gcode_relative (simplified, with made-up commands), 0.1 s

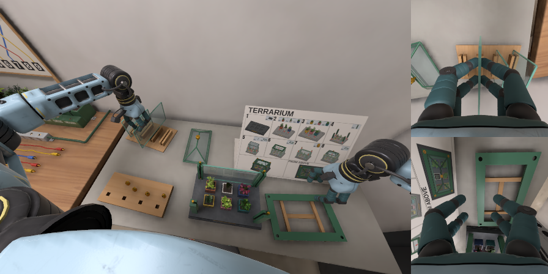R 385 -316 121, 1 0 -100, -97 -24 -1, 46, tips 19 -31 131, 19 31 131, -19 30 131, -19 -30 131. L 463 397 151, 0 0 -100, 13 99 0, 0, tips 19 7 130, 19 -6 131, -19 -6 130, -19 7 130. Base. Head 15 53. Camera 125 20 635, 58 15 -80, 26 -97 0

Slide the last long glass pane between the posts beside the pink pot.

T1 G91 G1 X0.0 Y0.0 Z0.0 A0.0 B0.0 C0.0 S45.1
T2 G91 G1 X-0.4 Y-1.0 Z19.7
